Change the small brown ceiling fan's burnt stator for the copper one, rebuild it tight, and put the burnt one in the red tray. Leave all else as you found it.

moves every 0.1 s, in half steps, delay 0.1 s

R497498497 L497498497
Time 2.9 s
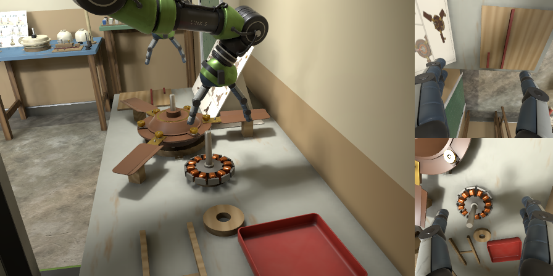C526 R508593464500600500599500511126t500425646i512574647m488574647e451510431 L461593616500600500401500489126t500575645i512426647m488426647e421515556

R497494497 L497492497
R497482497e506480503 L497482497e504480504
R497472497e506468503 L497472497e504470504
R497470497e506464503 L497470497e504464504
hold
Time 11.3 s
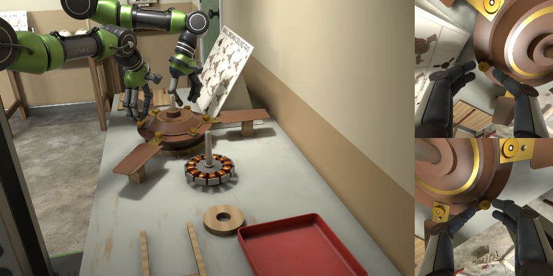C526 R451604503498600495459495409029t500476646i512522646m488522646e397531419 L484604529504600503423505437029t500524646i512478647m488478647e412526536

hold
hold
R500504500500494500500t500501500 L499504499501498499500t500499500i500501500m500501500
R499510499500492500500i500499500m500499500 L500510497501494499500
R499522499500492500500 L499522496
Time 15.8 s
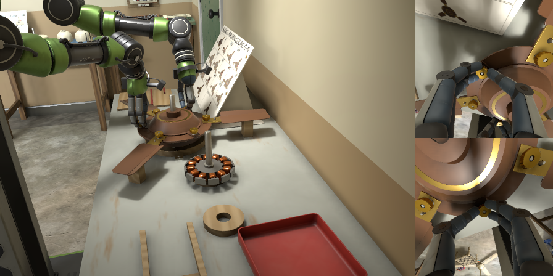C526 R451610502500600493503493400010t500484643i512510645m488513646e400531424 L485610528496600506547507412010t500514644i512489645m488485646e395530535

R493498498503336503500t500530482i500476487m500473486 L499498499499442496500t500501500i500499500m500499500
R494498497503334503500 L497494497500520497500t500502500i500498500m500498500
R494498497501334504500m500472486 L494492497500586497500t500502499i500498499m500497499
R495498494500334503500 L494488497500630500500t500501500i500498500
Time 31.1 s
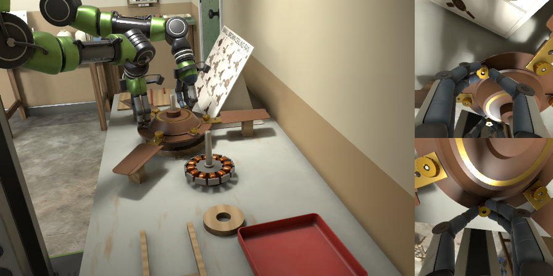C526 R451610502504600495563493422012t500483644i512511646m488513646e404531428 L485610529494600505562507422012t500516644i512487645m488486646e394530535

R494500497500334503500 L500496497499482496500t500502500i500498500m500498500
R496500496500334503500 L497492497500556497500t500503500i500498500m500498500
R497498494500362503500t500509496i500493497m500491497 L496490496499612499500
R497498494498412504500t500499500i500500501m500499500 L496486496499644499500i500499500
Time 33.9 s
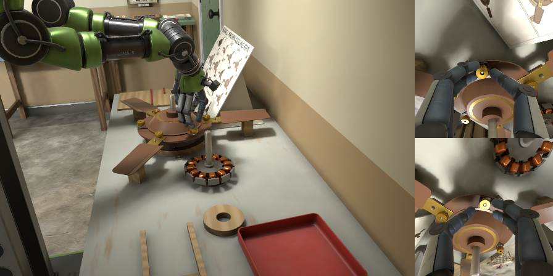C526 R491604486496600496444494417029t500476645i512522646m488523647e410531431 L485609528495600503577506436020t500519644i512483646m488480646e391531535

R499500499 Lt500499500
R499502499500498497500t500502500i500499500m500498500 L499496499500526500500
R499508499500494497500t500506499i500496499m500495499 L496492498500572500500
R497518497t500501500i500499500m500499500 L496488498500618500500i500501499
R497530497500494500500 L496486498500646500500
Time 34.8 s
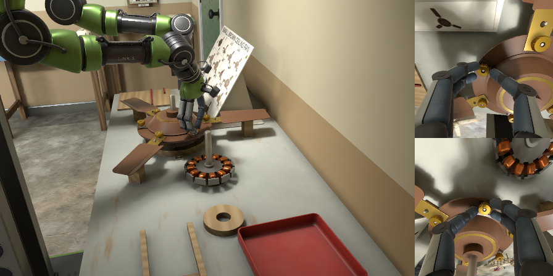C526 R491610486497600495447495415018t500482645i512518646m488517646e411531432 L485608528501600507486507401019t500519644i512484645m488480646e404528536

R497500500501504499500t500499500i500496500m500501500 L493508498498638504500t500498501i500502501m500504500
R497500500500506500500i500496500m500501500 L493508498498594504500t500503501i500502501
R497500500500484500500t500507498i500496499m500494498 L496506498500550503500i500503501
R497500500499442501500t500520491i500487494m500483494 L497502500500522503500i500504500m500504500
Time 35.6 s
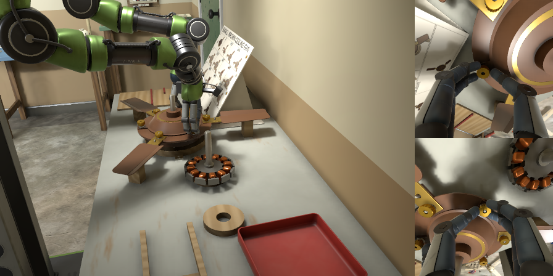C526 R491610486500600494492494400011t500485644i512512645m488514646e416530434 L484610528504600504431506428013t500517644i512487646m488485646e411526536

R493498495501332501500t500532481i500478489m500474487 L500498497500342500500t500469481i500524487m500525487
R493498495501330501500t500533479i500477488m500473486 L501496499500334500500i500524488m500526487
R495498494500330503500t500533480 L500496500499332499500t500471483
R496498493500332503500 L500496500499330499500
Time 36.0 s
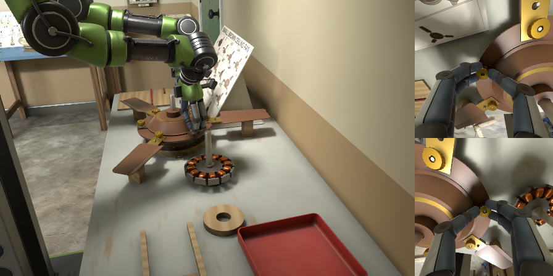C526 R490610486506600497572494431010t500485644i512511645m488514646e427527439 L485610528499600507504507400010t500515643i512489645m488486645e400529536

R498496491498344504500t500524488i500484493m500480491 L500496500497342497500t500479490i500517493m500519492
R498496491498388504500t500507497i500495498m500494498 L500496497497388497500t500493497i500505498m500506498
R497496494498448504500t500499500i500501500m500501500 L499494496499448496500t500501500i500499500m500499500
R499494496499528501500t500498500i500502500m500502500 L497492497500528497500t500502500i500498500m500498500
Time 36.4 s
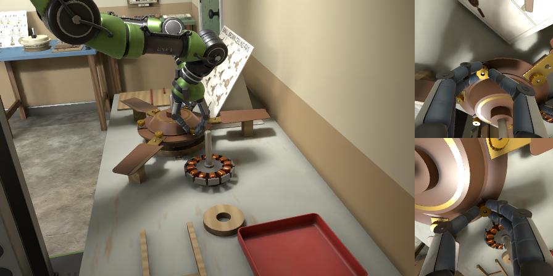C526 R490610486506600501600494499012t500484644i512513645m488514646e434524445 L485610529495600504572506431012t500516643i512488645m488485646e391531535

R499490499499592501500t500497500i500502500m500503500 L496488496500590497500
R499488499500636500500 L496486496500634500500i500500499
R499486499500656500500 L496486496499652499500i500501499
R499490501500662500500i500501499 L496488496497660500500t500499499
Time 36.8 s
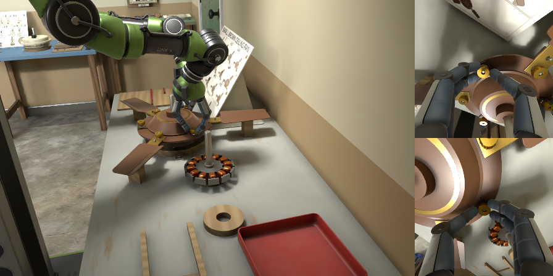C526 R490609486505600498590494458019t500480644i512515646m488517646e429527440 L485608529497600506537507407017t500518643i512485646m488484646e397530536

R500494503501664501500 L494494497497662500500i500502499
R500498503503664500500 L496502498497662503500i500502499
R501500501504664499500t500501499 L494508500498652504500t500501503i500502501m500503501
R501504501503660497500 L496508498498612504500t500504503i500496502
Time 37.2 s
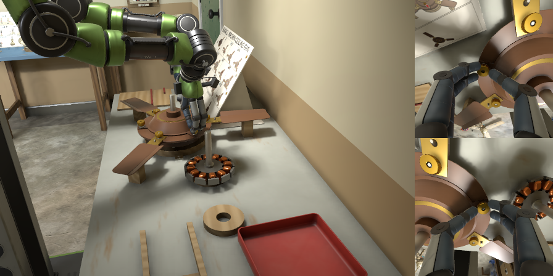C526 R491608486501600494526494404019t500480644i512516645m488518646e418530435 L484608528504600506454507412015t500517643i512486645m488484646e409527536

R501506501503650497500t500497501i500501502m500497500 L496506498500566503500t500504502i500497502m500499501
R501506501503612497500i500499502m500495500 L496504498500532503500t500491496i500507497m500508496
R500506503502570496500i500498501 L497502500501510501500t500476488i500519491m500518491
R500502503502534496500t500498501i500496500m500495500 L499500499500462500500t500468481i500527486m500527486
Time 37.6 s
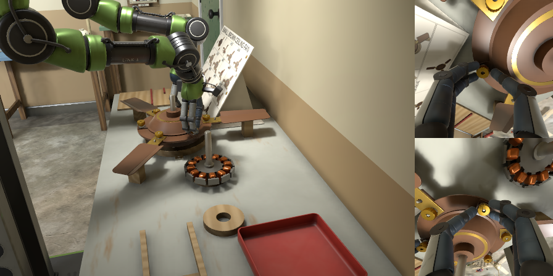C526 R491610486497600495454494412020t500478645i512516647m488515647e411531432 L484609528504600504424505436013t500516644i512486646m488485646e413525535

R499502501500512497500i500495500m500500499 L501498499500410500500t500472484
R497500500501470499500t500502500i500498500m500497499 L501498499500374500500t500475487i500522490m500524489
R497500500499426499500t500514495i500490496m500488496 L501498499500360500500t500473485i500523489m500527487
R496500501500384500500t500526488i500481491m500479491 L501498499499354499500
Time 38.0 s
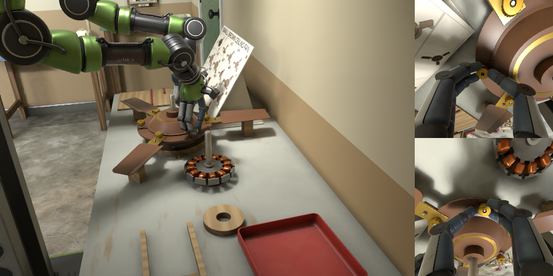C526 R491610486497600495451495413018t500479645i512514647m488514646e411531432 L484610528502600506457506410010t500514642i512488645m488486645e407527536

R497498503500356500500t500532481i500474486m500473486 L501498499499346499500
R496498501503342500500i500476487m500475486 L503498500499340499500
R494496500503334500500t500531483i500475487m500474486 L501498501499334499500
R496496498504332502500t500530484 L500496500497360497500t500485493i500512495m500514494
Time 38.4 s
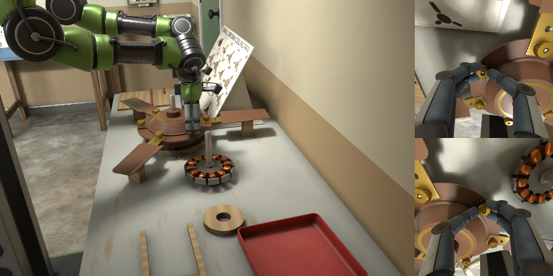C526 R490610486502600494522493403011t500483643i512511645m488511645e420529435 L485610528496600506535507407010t500515642i512488645m488486645e396530536

R494496497501332501500 L501496499499410496500t500499500i500500501m500501500
R497496497500332503500 L500498497t500501500i500499500m500499500
R497496497500332503500 Lt500502500i500499499m500499500
R496496496498358504500t500516493i500486494m500487494 L497498497501522499500
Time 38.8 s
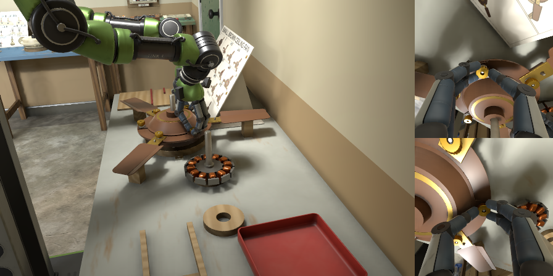C526 R490610486507600498590493456010t500483643i512512646m488510645e431526442 L485609529495600503576506435015t500516643i512485646m488483646e391531535

R496496498498408504500t500499500i500499500m500499500 L494492497500570500500
R496494498498482504500t500499500i500501500m500501500 L494488497500616500500m500501499
R496492501499556501500t500498500i500502500m500502500 L494486497500646500500m500501499
R496488501499614501500 L497486497499658499500i500503499
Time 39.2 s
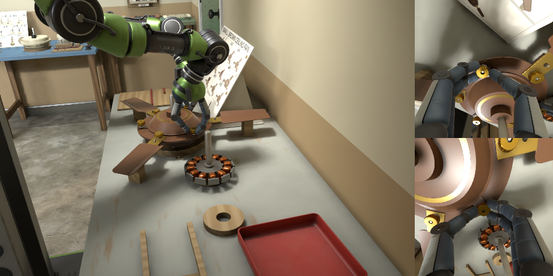C526 R490610486505600501600495499015t500481643i512514647m488513646e434525444 L485609528496600506548507413016t500518643i512484645m488484646e396530536

R497486503500646500500t500499500i500500499 L494490497497662500500t500499500
R497488500501658501500m500499499 L496498498499662501500
R499492501501662501500 L494504500497664503500t500498499i500501500
R499496501501664501500t500501500m500499499 L494508500498638504500t500501503i500501502m500502501
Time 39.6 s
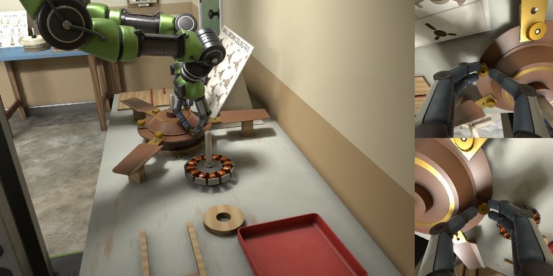C526 R490608486505600496574494433017t500480643i512515646m488514646e425528438 L485608528503600506466507406014t500517643i512487645m488484645e407527536

R501498501503664500500t500504499 L494508500498594504500t500506503
R501502501501662499500t500502501i500505501m500506501 L494508500500550503500t500499501i500501500m500502500
R500506500501658499500t500499501 L496504498500524503500t500483492i500512494m500512494
R501508501502638496500t500494502i500497501m500498501 L497502497500492500500t500470484i500522489m500522489
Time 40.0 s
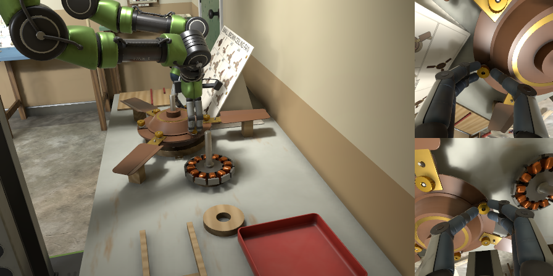C526 R491608486499600494496494400017t500482644i512517646m488516646e415530433 L484609529504600504424506435015t500518645i512486646m488485646e413525535

R500508500502596496500i500496501m500496501 L499500499500442500500t500471483i500524487m500524488
R501506501502554496500t500497501i500495500 L501498499500390500500t500475487i500523489m500523490
R501502501502524496500i500494500m500499500 L501498499500356500500t500480490i500519492m500519492
R499502501500496497500i500494499m500500499 L501498499500342500500t500476488i500520491m500522490
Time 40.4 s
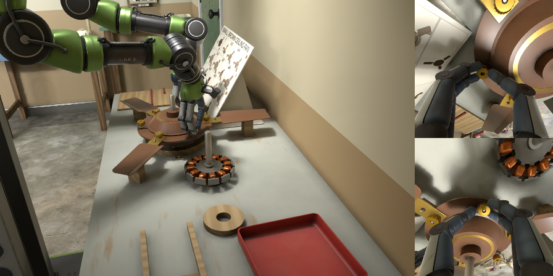C526 R491610486497600495447494415021t500477645i512514647m488515647e411531432 L484610528503600506447506415010t500515643i512489645m488486645e409527536

R497502500500452500500t500510497i500492497m500490497 L501498499499344499500t500473485i500522489m500525488
R496502501500408500500t500524490i500482491m500479491 L501498499499350499500t500472484i500524488m500526487
R496500501500372500500t500533482i500473485m500472486 L500498500499348499500
R497498503501348499500i500473485 L500498500497348497500t500477488i500519491m500522490
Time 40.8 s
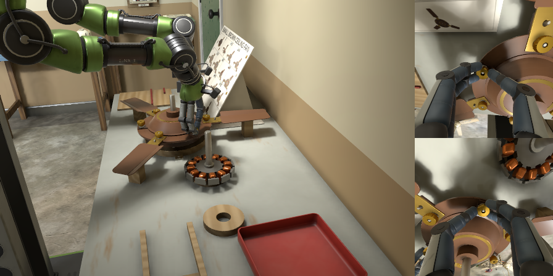C526 R490610486498600494470494405012t500482644i512511646m488511646e414531433 L485610528497600507525507404010t500515643i512489645m488486645e397530536

R496498501503338500500t500530483i500472485m500474487 L500498497497382497500t500491496i500507497m500509497
R496496501504332502500m500475487 Lt500501500i500499500m500499500
R496496498503330503500 L500498497t500502500i500498500m500498500
R496496498503330503500
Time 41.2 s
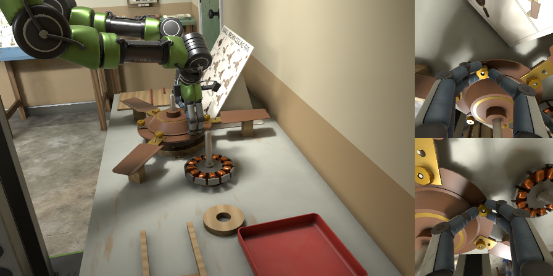C526 R490610486504600495550493414010t500483643i512511646m488510645e424528438 L485609529495600503575506434014t500516643i512486646m488484646e391531535

R496498498501330504500
R494496497501336504500t500524488i500477489m500480490 L497498497
R494496497498378504500t500510497i500491497m500492497 Lt500498500
R494496497498428504500t500499500i500501500m500501500
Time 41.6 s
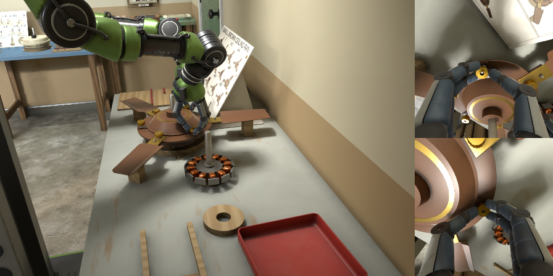C526 R491610486507600500599493484011t500483643i512511646m488510646e433525444 L485609529495600503577506436016t500517643i512485645m488482646e391531535

Rt500498500i500502500m500502500 Li500502499m500502499
Rt500497499i500502499m500502499
hold
Rt500499500
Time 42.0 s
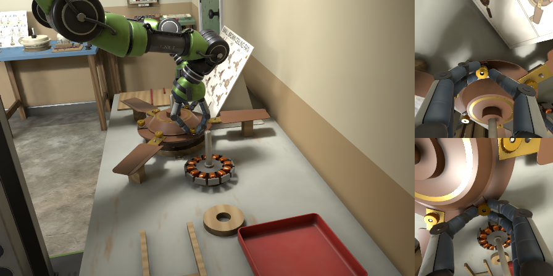C526 R490610486505600501600495505018t500480643i512515647m488514646e434524445 L485609529495600503576506436015t500516643i512485645m488483645e390531535

Rt500503500 Lt500498499m500503499
Rt500505500m500499500 Li500503499
Ri500498499m500498500
Ri500497499
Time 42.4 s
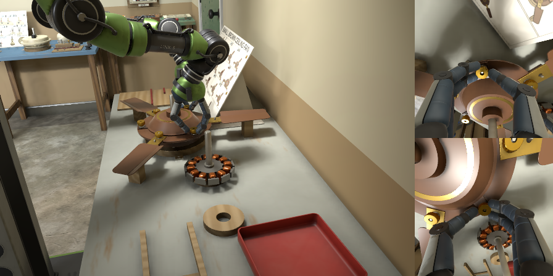C526 R490610486505600500600495505016t500482643i512516646m488514646e434524445 L485609529495600503576506436014t500516643i512485645m488483645e390531535

hold
Rt500502500
Rm500498499
Ri500496499
Rt500502499 Lt500498500i500504499m500504500
Rt500503499m500498499
Ri500496499 Lt500497499m500504499
Rm500497499
R499496499500522500500i500495499 L497496497500522500500
R497490500501566499500t500503499 L496492496500568500500
R499486501501612499500 L494488497500612500500i500504498
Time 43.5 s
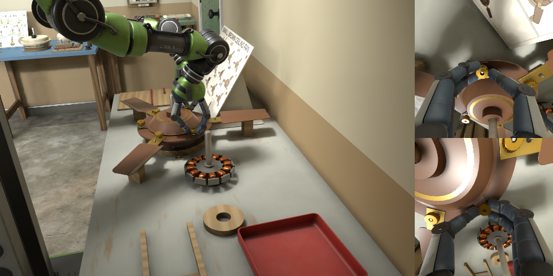C526 R490610486505600500600495501014t500483643i512515647m488514646e434524444 L485609529495600503573506432014t500516643i512486645m488484646e391531535

R499484501501644499500 L494486497500644500500
R499486501501658501500t500504498 L494486497499656499500
R499488501501662501500t500505498i500496498 L494488497497662500500t500495498
R499494501503664500500t500506498 L496496498497662500500m500502499
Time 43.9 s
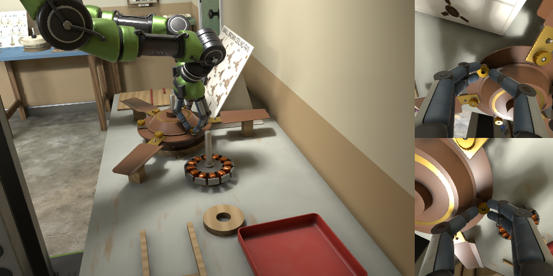C526 R490608486505600496575494434012t500483643i512513646m488512645e425528438 L485608528499600507510507401013t500516643i512487645m488485645e401529536

R499500501503664500500i500500499m500501501 L496504498499662501500i500503499m500500499
R501504501501662499500i500503501 L496510498498640504500t500507503i500496502m500501502
R501508501501658499500t500499500 L496510498498598504500t500505503i500497502m500498502
R503512500503642497500t500493504i500498502m500497501 L496510501500554503500t500501502i500499501m500500501
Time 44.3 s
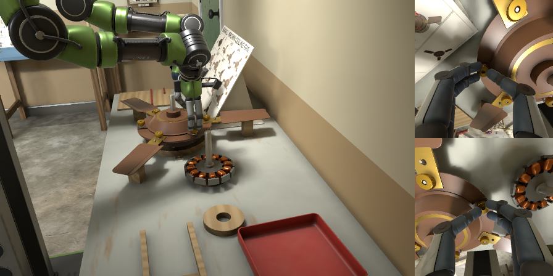C526 R491608486499600494499494400007t500488641i512512645m488512646e415530433 L484608528505600505434506425013t500516643i512487645m488486645e412526536

R503512500503600497500t500491504i500497501 L497508500500526503500
R500514500502558496500i500499500m500501500 L499504499501496501500t500496499i500503499m500504499
R500514500500528497500t500496502i500497498m500496498 L501504499501446501500t500495499i500505499m500505499
R500514500499500499500m500496498 L503504497500398500500i500506498m500506498
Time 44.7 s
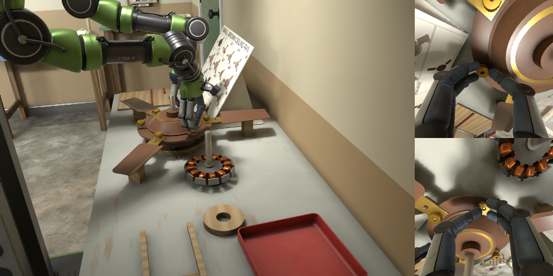C526 R491608486497600496448495415007t500489641i512513647m488513647e411531431 L484609528504600504424506435014t500516644i512485646m488484646e413525536

R499514499497456500500t500496503 L503502497500368500500t500495498i500507498m500507497
R496512498497412500500 L501502499500356500500t500493497m500509497
R494514497497374500500 L501500499500350500500t500492497i500506499
R494514497500350500500 L500500500499342499500m500509497
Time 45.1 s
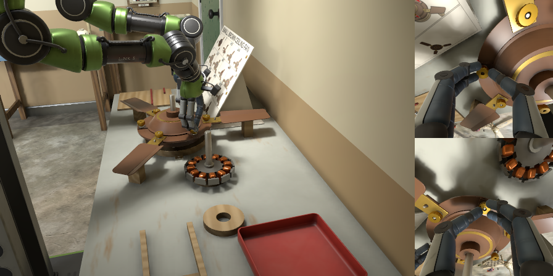C526 R491608486499600495467495406005t500490641i512512646m488512646e413531433 L485609528501600507479506402012t500516644i512487645m488485646e404528536

R493514495500336500500 L500500500499334499500t500491497i500506498m500510497
R493514495501330501500 L500500500497334497500t500492497m500509497
R493514495501328501500 L501500499497372497500t500496499i500502499m500503499
R495514494500328503500 Lt500500499i500499500m500499500
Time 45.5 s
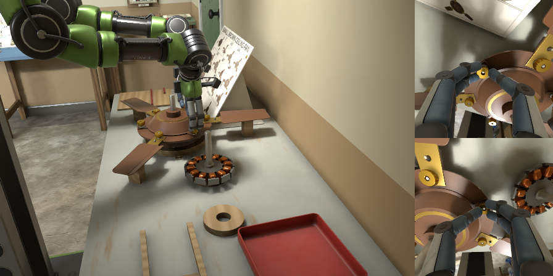C526 R491608486504600496548494413005t500489641i512510645m488511646e424528437 L485609529495600506559507420012t500516644i512488645m488485646e393530535

R495514494499330501500i500498500 Lt500502500i500498500m500497500
R493514493497332503500 L500500497499490499500t500503500i500497500m500497500
R493514493497372503500t500496502i500501500m500499499 L499498496500532500500t500502500
R495514494498424504500t500493503i500506500m500504500 L496492496500582500500
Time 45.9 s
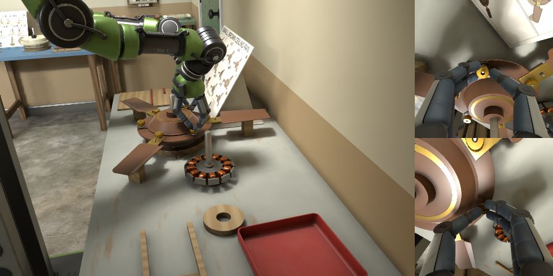C526 R491608486507600500598493482005t500488642i512509645m488511646e433525444 L485609529495600503575506434018t500519644i512485645m488482646e391531535

R495510494498504504500t500491504i500510501m500509501 L497488497500626500500t500499500
R496506496499574501500t500490504i500510501m500509501 L497486497499650499500
R496502498499624501500t500488505 L499488496497658500500
R494500500500650500500t500487505 L497492497497662500500
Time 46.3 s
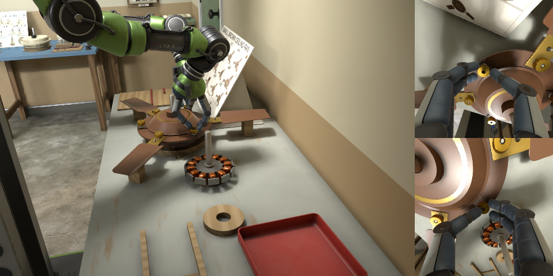C526 R491608486505600500598495481015t500487642i512519646m488519646e432525442 L485608529498600507523507403019t500519644i512484645m488481646e399529536

R493500501500660500500t500486505 L496500498499662501500
R493502501500662500500t500487504 L494506500499660501500t500500501i500500501m500501500
R497496503503664500500t500499500 L494508500498624504500t500498501i500502501m500504500
R499500501503664500500t500502499 L494506500498580504500t500502501i500503501
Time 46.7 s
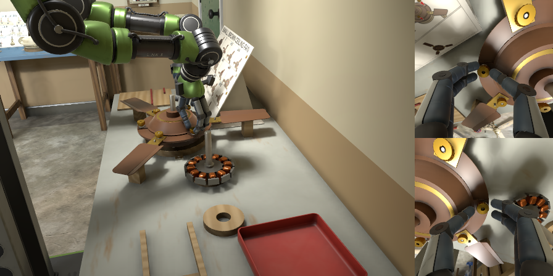C526 R491608486503600494552493415029t500474647i512521646m488520647e421529436 L485608528504600506441507419019t500519645i512484646m488482646e410526536

R499504501503660500500t500504499 L496504498500540503500i500504500m500504500
R500508500501656499500m500499500 Li500505500m500499500
R500510503503626497500t500506499i500496500m500495500 L499500499500478500500t500494498i500504498m500503499
R501508504503582494500t500506499 L499500499500426500500t500485495i500510496m500510497
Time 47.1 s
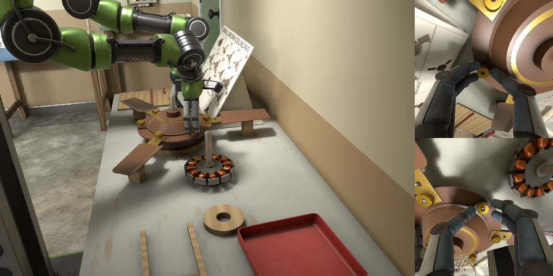C526 R491609486497600494470493405026t500478646i512520646m488520647e412531432 L484609528504600504423506436018t500520645i512486647m488484646e413525535

R500506503502542496500t500506500i500496500m500495500 L500500497500378500500t500478491i500516493m500516494
R500504500500518497500t500505500i500496500m500495500 L501498499500348500500t500479490i500516492m500517493
R496502498499484499500t500499500i500496500m500499500 L501498499499342499500i500516493m500517493
R496502498499438499500i500496501 L500498500499346499500m500518493
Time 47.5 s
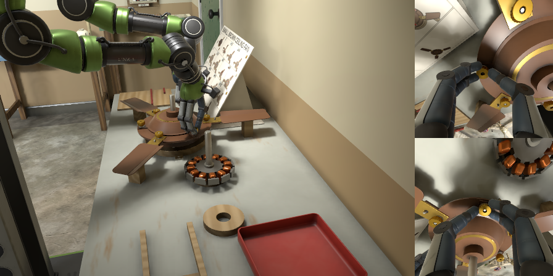C526 R491609486497600496446495416016t500483646i512516646m488516647e411531431 L485609528501600507472507404011t500515644i512489646m488485646e405528536

R496502498500396500500t500503499i500499500m500497499 L500498500499350499500
R496500501500364500500t500513496i500494497m500491497 L500498500499346499500
R496498501503346500500t500520492i500488494m500486494 L500498500497356497500t500487495i500510496m500512496
R493498498503336500500t500521491i500488495m500485494 L499496499497396497500t500497499i500502499m500503499
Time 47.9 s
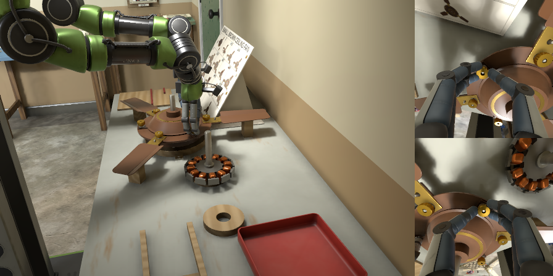C526 R491610486500600493495494400013t500483645i512512646m488514646e417530434 L485609529495600506550507414011t500515644i512489646m488485646e394530535

R492496497503332503500t500522490i500487495m500484493 Lt500501500i500499500m500499500
R493496495501332501500t500523489i500487494m500483493 Lt500502500i500498500m500498500
R495496494500332503500 L499498496500494497500t500503500i500497500m500497500
R496496493500332503500
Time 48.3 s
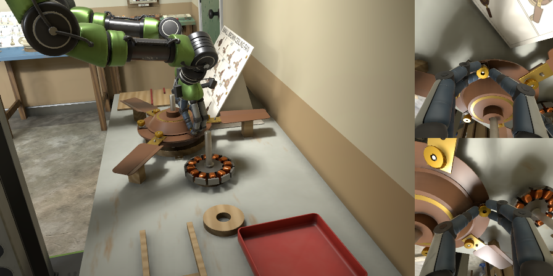C526 R490610486506600497574494433011t500484645i512512645m488513646e427527439 L485609529495600503576506435016t500518644i512486646m488483646e391531535

R495496491498348504500t500515494i500491497m500488496 L497498497501514499500t500501500
R496496493497394503500t500504499i500498499m500497499 L497494497501556499500t500499500
R497494494497458503500t500499500i500501500m500501500 L496490498500604500500i500500499
R499492496497536503500t500498500i500502500m500502500 L497488497500638500500
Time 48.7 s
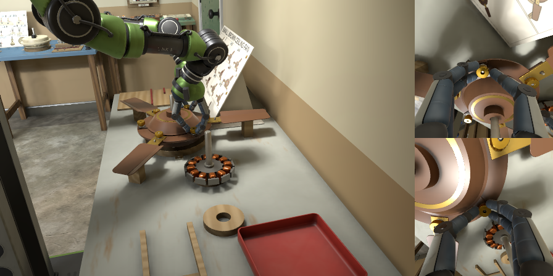C526 R490610486506600502600494500013t500483645i512513646m488515647e434524445 L485609529496600504567506426019t500519644i512483646m488481647e392531535

R497488497499598501500t500497499i500502499m500503499 L496488496500654500500
R499486499499638501500t500497499i500502499 L496490496499660501500
R499488499500656500500t500497500m500502500 L494494497499662501500t500499499
R499490501500664500500t500499500 L494502500497662503500
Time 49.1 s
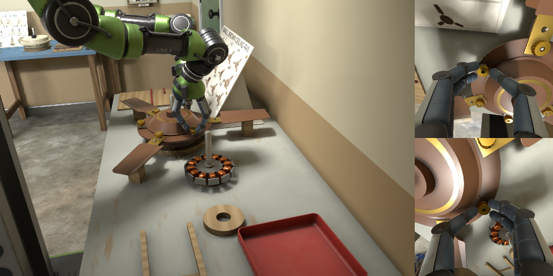C526 R490608486505600498590494456020t500480644i512516645m488518646e429527440 L485608528501600507493507400018t500518644i512484645m488481647e403528536

R499494501500666500500i500503500m500502500 L494506500497650503500t500498501i500502501m500505500
R500496503503666500500t500500501i500503501m500502500 L494508500498608504500t500504502
R500500503503664500500i500503501 L496506498500564503500i500503501m500505500
R501504501503660497500 Li500504500m500500499
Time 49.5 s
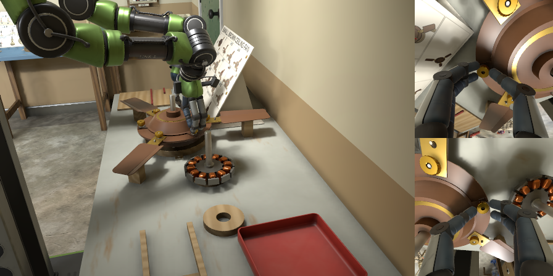C526 R491608486501600494524494403023t500479645i512519646m488519646e418530434 L484609528504600504428506431017t500519645i512485646m488484647e412526536

R501508501503648497500t500504500i500497500m500496500 L496502498500504500500t500501500i500502500m500499500
R501508501503610497500t500505500i500496500 L499500499500456500500t500491497i500506498m500507498
R500508503503566497500t500501500m500496501 L501500499500406500500t500482493i500512495m500514495
R500504500502532496500i500496500m500496500 L501500499500364500500t500477489i500517492m500519492
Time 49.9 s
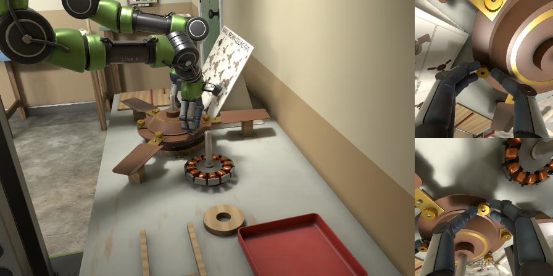C526 R491609486497600495453494412018t500481646i512517646m488517646e411531432 L484609528504600504430506429014t500517644i512487646m488485646e411526536

R497502500500508497500t500499500i500496501m500495500 L500498497500344500500t500480491
R497500500500466497500i500496501m500499500 L501498499497342500500m500518492
R497500500499422499500i500498500 L501498499497348500500
R496500501500382500500t500510496i500494497m500493497 L501498499499350499500
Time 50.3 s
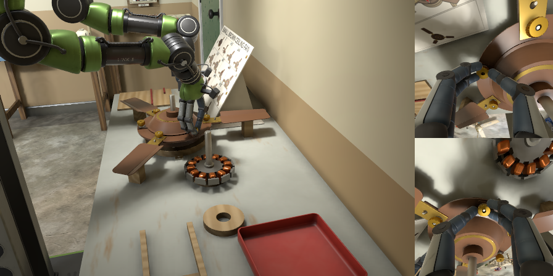C526 R491610486498600495453495412017t500480646i512513647m488515647e411531432 L485609528499600507500507400011t500515643i512489645m488486646e401529536

R496498501500356500500t500519492i500489494m500487494 L500498500499344499500t500482492i500514494m500518493
R496498501503342500500t500523489i500485493m500483493 L501496499499370496500t500491497i500507498m500509497
R496496498503334500500t500523489i500484493 L500496497499416496500t500501500i500499500m500499500
R496496498503332503500t500522490 Lt500502500i500499500m500499500
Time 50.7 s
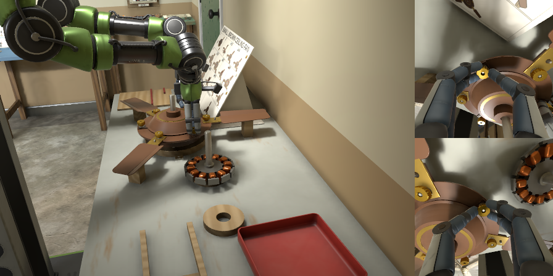C526 R490610486502600494524493403012t500483644i512512646m488511646e420529435 L485609529494600504569507428012t500516644i512488646m488485646e391531535

R494496497501330504500 Lt500503500i500498500m500498500
R496496496500332503500
R496496496500332503500t500520491i500484493m500486494 Lt500501500
R496496496500364503500t500510496i500492497m500493497 Lt500498500i500500499m500500499
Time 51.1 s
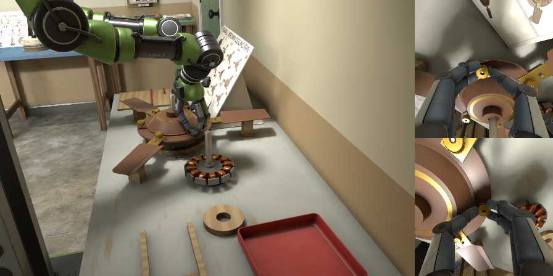C526 R490610486506600498591494459011t500483644i512512646m488511646e431526442 L485609529495600503576506436018t500519644i512485646m488482647e390531535

Rt500499500i500500501m500501500 Lt500498500i500500499
Rt500498500i500501500m500501500
Rt500497500i500502499m500502500
Rt500497500i500502499m500502500
